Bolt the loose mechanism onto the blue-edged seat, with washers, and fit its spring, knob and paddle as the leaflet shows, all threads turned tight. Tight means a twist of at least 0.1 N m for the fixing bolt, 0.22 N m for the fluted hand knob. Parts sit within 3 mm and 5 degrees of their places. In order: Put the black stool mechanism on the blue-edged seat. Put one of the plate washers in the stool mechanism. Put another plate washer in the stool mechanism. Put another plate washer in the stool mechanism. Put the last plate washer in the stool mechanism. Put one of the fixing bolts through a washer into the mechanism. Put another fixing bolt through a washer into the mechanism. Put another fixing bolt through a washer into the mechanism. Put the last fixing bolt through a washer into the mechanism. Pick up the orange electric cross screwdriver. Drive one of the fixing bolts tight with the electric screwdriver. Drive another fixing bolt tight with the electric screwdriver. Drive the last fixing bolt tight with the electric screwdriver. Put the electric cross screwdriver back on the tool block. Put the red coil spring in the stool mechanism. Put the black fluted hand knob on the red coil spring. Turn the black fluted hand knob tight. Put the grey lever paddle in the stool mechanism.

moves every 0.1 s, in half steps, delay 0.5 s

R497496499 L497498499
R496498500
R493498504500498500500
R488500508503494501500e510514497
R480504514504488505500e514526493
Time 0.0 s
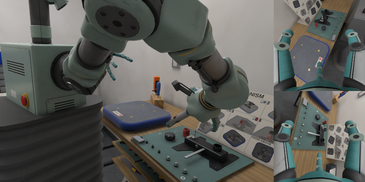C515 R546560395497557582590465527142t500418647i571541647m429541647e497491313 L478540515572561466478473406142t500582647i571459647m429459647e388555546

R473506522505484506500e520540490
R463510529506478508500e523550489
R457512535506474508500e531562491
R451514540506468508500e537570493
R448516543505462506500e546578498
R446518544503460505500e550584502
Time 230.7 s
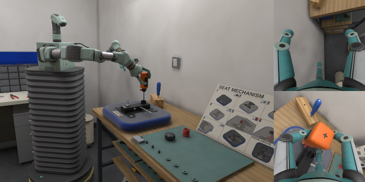C515 R517566574563564545565490425044t500462646i522514645m476511645e413522523 L477560703548581466443499418142t500582647i571459647m429459647e403546765

R495452513485502487500
R498440537477502480500
R500432569476506478500i491478491m509484493
R505434600480510483500
R510444624491516491500
R517460639504522498500
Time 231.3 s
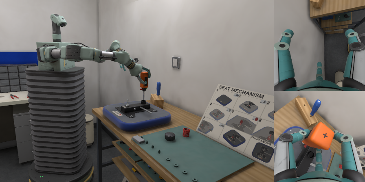C515 R517565574563564545565489425044t500462646i522514645m476511645e413521523 L478560703548581466443499418142t500582647i571459647m429459647e403546765

R526476643513528505500e562472617
R537490642521534507500e567488632
R546502638524538508500
R556514628522542509500
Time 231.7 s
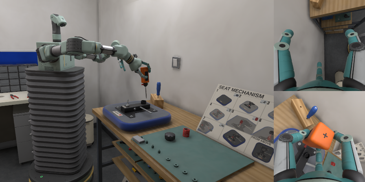C515 R518556581570562536561475425044t500462646i522514645m476511645e414511526 L477559703548581466443499418142t500582647i571459647m429459647e403546765

R565526610520544508500
R568536585513542509500
R561548552508536507500
R544544525504528507500
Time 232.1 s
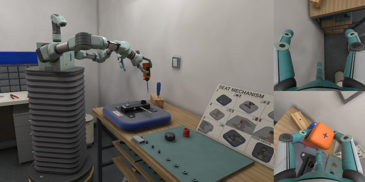C515 R522552603574561529551477417044t500462646i522514645m476511645e423505542 L478560703548581466443499418142t500582647i571459647m429459647e403546765

R523530506
hold
hold
Ri492479492
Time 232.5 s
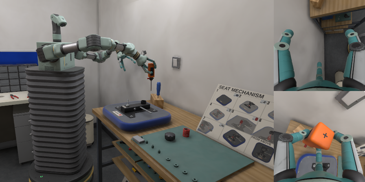C515 R532555621576563519533489406044t500462646i522514645m476511645e432508566 L478560704548581466443499418142t500582647i571459647m429459647e403546765

hold
hold
hold
hold
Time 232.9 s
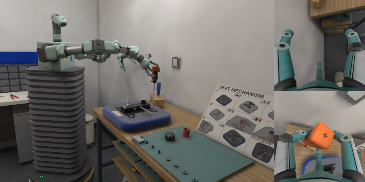C515 R538561624575565511522491403044t500462646i522514645m476511645e434514578 L478560704548581466443499418142t500582647i571459647m429459647e403546765

R495496494
hold
hold
hold
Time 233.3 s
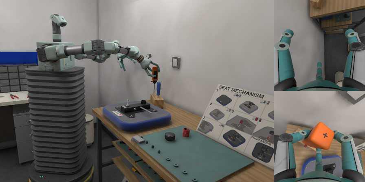C515 R538561624575565510521491403044t500462646i522514645m476511645e434514579 L477560703548581466443499418142t500582647i571459647m429459647e403546765

hold
R502498508
R511502517
R518504527
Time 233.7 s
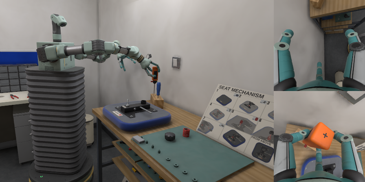C515 R538562624575565510521491403044t500462646i522514645m476511645e434514579 L477560703548581466443499418142t500582647i571459647m429459647e403546765

R519506531
R514508524
R507512514
R498514505
R496514500
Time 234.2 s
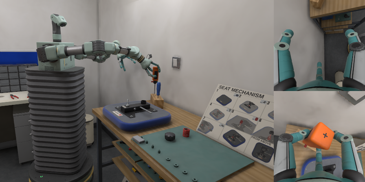C515 R540562625575565511521491403044t500462646i522514645m476511645e435515580 L477560703548581466443499418142t500582647i571459647m429459647e403546765

R492508497m510484492
hold
hold
hold
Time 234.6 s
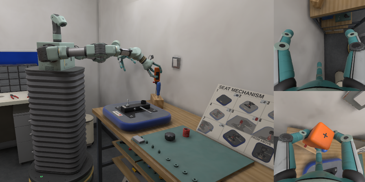C515 R543564629575565511521491403044t500462646i522514645m476511645e435520590 L478560704548581466443499418142t500582647i571459647m429459647e403546765

hold
hold
hold
R488494495
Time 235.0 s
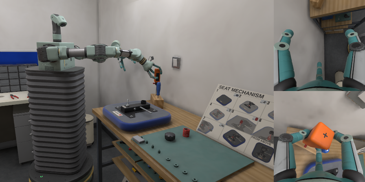C515 R543566629575565511521491403044t500462646i522514645m476511645e435522591 L478560703548581466443499418142t500582647i571459647m429459647e403546765

hold
hold
R489494496
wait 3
R492514497
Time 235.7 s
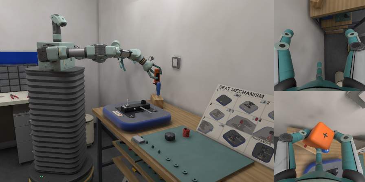C515 R543566629575565510521491403044t500462646i522514645m476511645e435522590 L478560703548581466443499418142t500582647i571459647m429459647e403546765

R492532497
R492552497
R492558497
R492554497
R492548497
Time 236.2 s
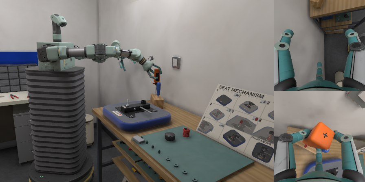C515 R543566629575565510521491403044t500462646i522514645m476511645e435521590 L478560703548581466443499418142t500582647i571459647m429459647e403546765

R491536495
R489528496
R489516496
hold
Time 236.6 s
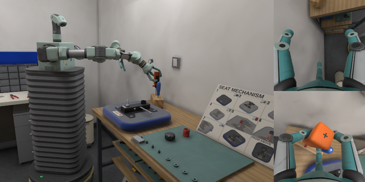C515 R543573629575565511521491403044t500463646i522514645m476511645e435525590 L477560704548581466443499418142t500582647i571459647m429459647e403546765

R492500497
hold
hold
hold
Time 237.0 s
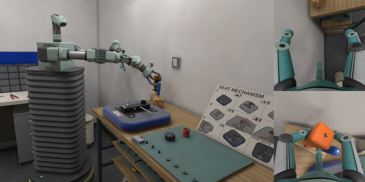C515 R543580629575565511521491403044t500462646i522514645m476511645e435530591 L478560703548581466443499418142t500582647i571459647m429459647e403546765

Rt500523492i492486494m510491495
R491496495t500508499i498495499m503496499
Rt500499500i501500500m499500500
Rt500498500i502500500m498500500
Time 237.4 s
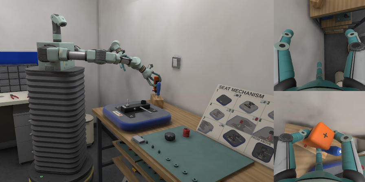C515 R543582629575565511521491403044t500462646i522514645m476511645e435531591 L477560703548581466443499418142t500582647i571459647m429459647e403546765

Rt500497500i503501500m497501500
Rt500497500i504501500m496502500
Rt500488500i517508501m484510501
Rt500488500m485510501
Rt500493500
Rt500501500i506503500
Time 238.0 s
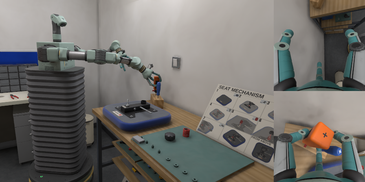C515 R543581629575565511521491403048t500459646i523516645m475513645e435531591 L477560703548581466443499418142t500582647i571459647m429459647e403546765

Rt500504500m497502500
hold
Ri501500500m499501500
hold
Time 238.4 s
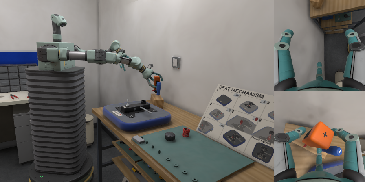C515 R543581629575565511521491403076t500448646i537522646m462521646e435531592 L477560703548581466443499418142t500582647i571459647m429459647e403546765

hold
R476482496
R462468494
R446454491
R440452487t500504500i497498500m504498500
R440456483506506504500t500511500i496497500
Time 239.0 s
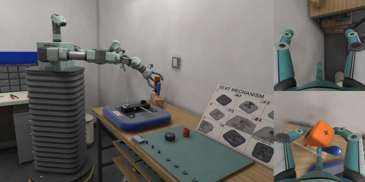C515 R543582629575565511521491403080t500451646i541524646m459524646e435531592 L477560703548581466443499418142t500582647i571459647m429459647e403546765

R444460476514516506500t500510500m504498500
R446468462523524511500t500505500i496498500m504498500
R446472444529530513500t500502500i496498500m504498500
R441480426533534513500i496498500m504498500
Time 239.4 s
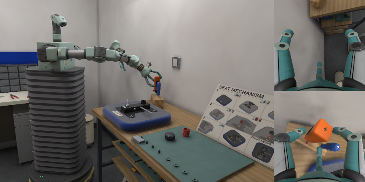C515 R538577629576565511521491403080t500452646i541524646m459524646e436526585 L478560703548581466443499418142t500582647i571459647m429459647e403546765

R439482412533536513500t500503500i496498500m504498500
R437490404534536515500t500511498i488493497m512493497
R439494403533536513500t500503499i496498499m504498499
R447500410533536513500t500498500i501501500m499500500
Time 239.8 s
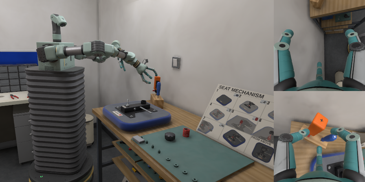C515 R530572625574566510514499401067t500461646i537521646m463521647e435516575 L477560704548581466443499418142t500582647i571459647m429459647e403546765

R455504422529534510500i505503502
R468504444521524507500t500496501m496502501
hold
R491500487505506502500
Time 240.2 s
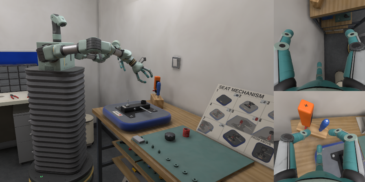C515 R522570612571570508495516401051t500467646i529517645m471517645e431512561 L477560703548581466443499418142t500582647i571459647m429459647e403546765

R496500495
hold
hold
hold
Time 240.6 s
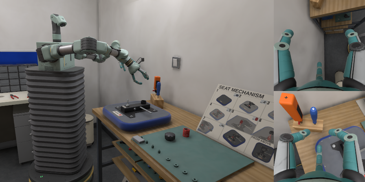C515 R515571601569572507478530407059t500463646i533519647m468518646e427512548 L477560703548581466443499418142t500582647i571459647m429459647e403546765

B501494501
B502484504
B503471507
B503460510
B505450512
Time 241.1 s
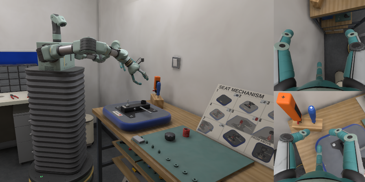C515 R515571600569572507476531408060t500462646i533519647m467519646e426512546 L477560704548581466443499418142t500582647i571459647m429459647e403546765

B506442514
B507436516
B507432517
B507430517
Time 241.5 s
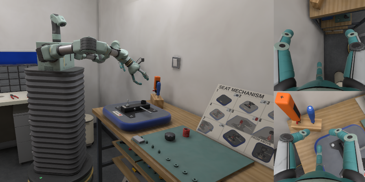C515 R515571598569573507477530408060t500462646i533519647m467519646e427512541 L477560701548581466444498417142t500582647i571459647m429459647e403546759

B507430517
B507433516
B507438515
B506445513
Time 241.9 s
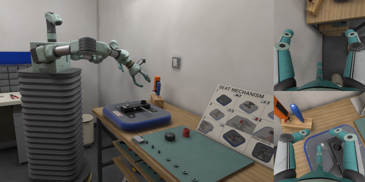C515 R517571580568572510481531407060t500462646i533519647m467519646e432512522 L475559681549581468447499415142t500582647i571459647m429459647e399546739

B505454512
R496496506 B503465509
B502476506
B501488503
